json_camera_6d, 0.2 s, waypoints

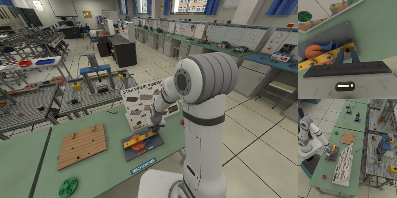R 45 229 711, 0 76 65, 99 -9 11, 22. Base. Camera 715, 0 -76 -65
{"arm": {"position": [0.045, 0.229, 0.711], "rotation": [-0.143, -0.647, 0.749, 0.990, -0.091, 0.110], "gripper": 0.022}, "base": [0.000, 0.000, 0.000]}

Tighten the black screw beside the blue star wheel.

{"arm": {"position": [0.045, 0.229, 0.711], "rotation": [-0.142, -0.647, 0.749, 0.990, -0.091, 0.110], "gripper": 0.000}, "base": [0.000, 0.000, 0.000]}
